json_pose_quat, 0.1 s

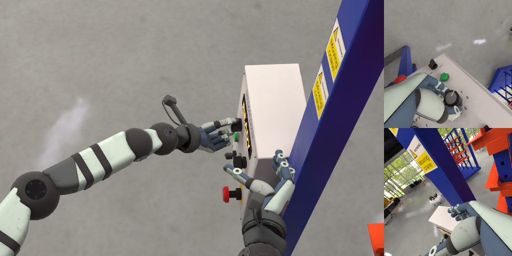R 508 -191 1359, 65 73 -20, 68 -68 -27, 81, tips 13 -10 103, 18 89 104, 3 90 105, -11 90 102. L 747 -94 1062, 71 -70 9, -7 6 100, 15, tips 13 -22 105, 12 -63 105, 5 -37 62, -8 -34 56. Camera 48 -245 2193, 49 18 -85, 37 -93 2
{"right": {"position": [0.508, -0.191, 1.359], "rotation": [0.336, -0.744, -0.219, -0.534], "gripper": 0.081, "thumb": [0.013, -0.010, 0.103], "index": [0.018, 0.089, 0.104], "middle": [0.003, 0.090, 0.105], "ring": [-0.011, 0.090, 0.102]}, "left": {"position": [0.747, -0.094, 1.062], "rotation": [0.681, 0.621, 0.261, 0.287], "gripper": 0.015, "thumb": [0.013, -0.022, 0.105], "index": [0.012, -0.063, 0.105], "middle": [0.005, -0.037, 0.062], "ring": [-0.008, -0.034, 0.056]}}

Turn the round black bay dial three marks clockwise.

{"right": {"position": [0.509, -0.191, 1.359]}, "left": {"position": [0.748, -0.093, 1.061], "rotation": [0.682, 0.634, 0.163, 0.327], "gripper": 0.000, "thumb": [0.014, -0.040, 0.099], "index": [0.015, -0.042, 0.100], "middle": [0.005, -0.037, 0.060], "ring": [-0.008, -0.034, 0.054]}}
